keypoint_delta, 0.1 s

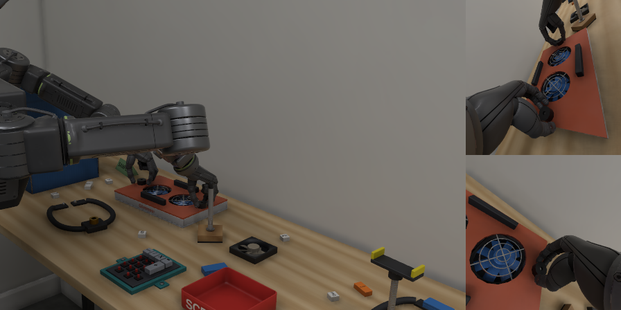R -66 587 1388, 0 100 0, 82 0 57, 18, tips 8 24 104, 21 53 105, 6 55 105, -8 35 47, -18 35 43. L -246 589 1540, 1 100 0, -100 1 2, 31, tips 12 -17 104, 20 -61 105, 5 -61 105, -8 -34 55, -18 -33 50. Base. Camera 629, 1 31 95, 100 -3 0

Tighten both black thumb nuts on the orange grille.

R501500501512499507487499490t510517495i497493497m499489496r500500500l500501500 L500500500495500500504500500t501499500i500499500m500500500r500500500l500500500 B500500500
